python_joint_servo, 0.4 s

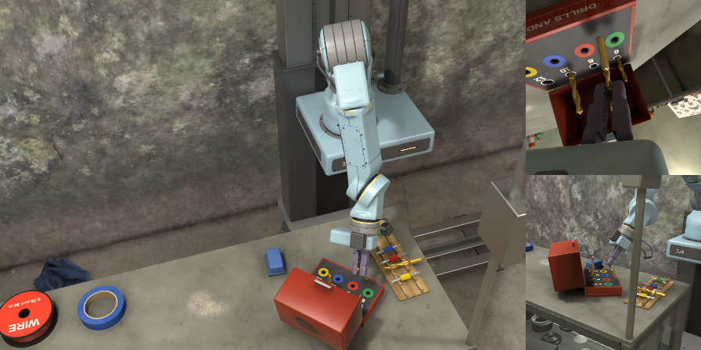R joints 25 44 13 125 38 -32 5, 554 -153 100, 52 -25 -82, 67 71 21, 6. Torso joints 493. Camera 1367 -521 1250, -71 14 -69, 25 96 -7
arm.servo_j([0.444, 0.766, 0.234, 2.188, 0.670, -0.554, 0.080])
arm.gripper.move(0.006)
torso.move(0.493)

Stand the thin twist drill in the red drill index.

arm.servo_j([0.409, 0.851, 0.110, 2.312, 0.465, -1.146, 0.239])
arm.gripper.move(0.000)
